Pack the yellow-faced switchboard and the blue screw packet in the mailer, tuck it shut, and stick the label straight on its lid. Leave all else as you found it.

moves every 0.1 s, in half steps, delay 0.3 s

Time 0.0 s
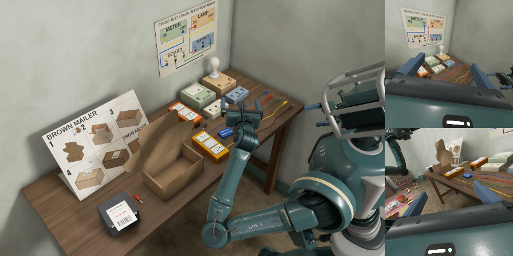C542 R630726521402506483483507598110e720745468 L541669480504506600600508496110e516722380

hold
R500496500 L500496500
R500482500e500482500 L500482500e500482500
R500466500e500464500 L500466500e502466499
R500454500e500454500 L500452500e500454500
R500446500e501454504 L500446500e498448505
R500448500e501454504 L500448500e497450503
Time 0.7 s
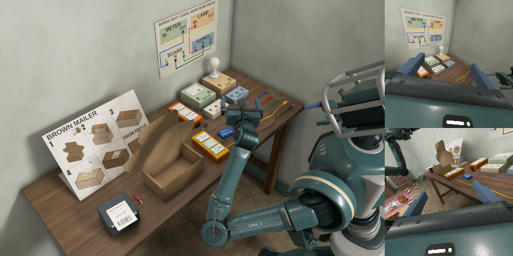C542 R630724521402506483483507598110e720743468 L541668480504506600600508496110e516720381

R500454500e501456502 L500454500e498456501
R500458500e500458500 L500458500e500458500
R500458500e500458500 L500458500e500458500
R500462500e499460498 L500462500e501462497
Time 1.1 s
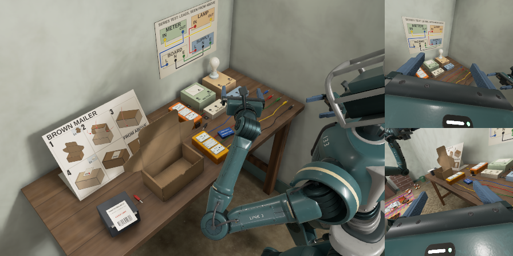C542 R630712521402506483483507598110e721733469 L541656480504506600600508496110e515710381

R500474500e498464494 L500476500e504472492
Re498480494 L500490500
L500498500
hold
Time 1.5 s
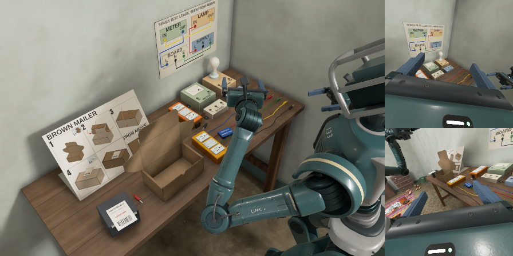C542 R630704521402506483483507598110e721724469 L541647480504506600600508496110e515701381

hold
hold
hold
B501503500
B503508500
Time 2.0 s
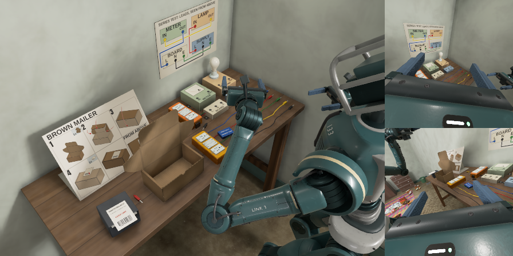C542 R630703521402506483483507598110e720722468 L541647480504506600600508496110e516699380

B505513499
B507518499
B509522499
B511526499
B512529498
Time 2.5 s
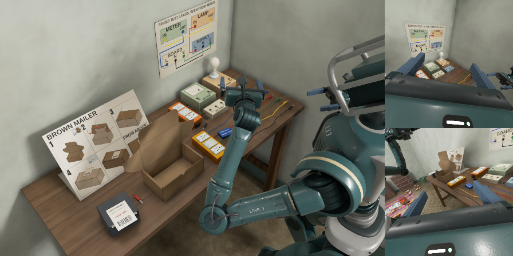C542 R628703519402506483483507598110e718722466 L539647479504506600600508496110e513699379

B513533498
B514535498
B515536498
B516537498
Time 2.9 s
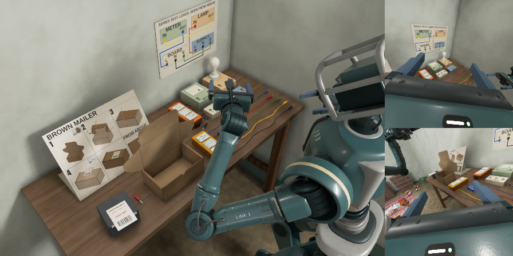C542 R618703514402506483484507598110e708722461 L529647474504506600600508495110e503699374

B516538498
B515538498
B514537498
B514535498
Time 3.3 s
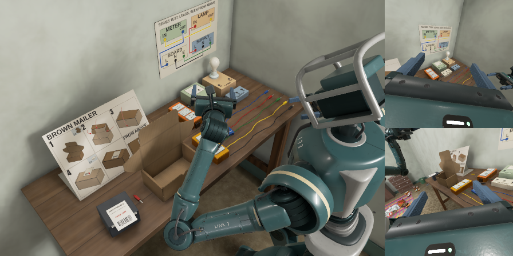C542 R603703507402506484484507599110e693722453 L514647468505506600600508494110e488699368

B514533498
B513530498
B511527498
B509523499
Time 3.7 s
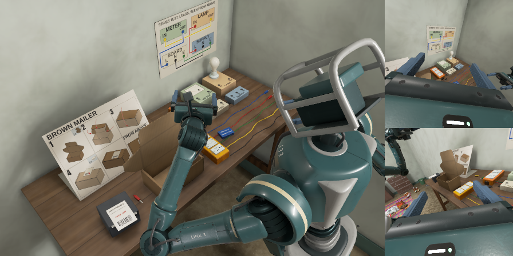C542 R590703500401506484485507599110e678722445 L501647461506506600600508494110e472699361

B507519499
B505514499
B504509499
hold
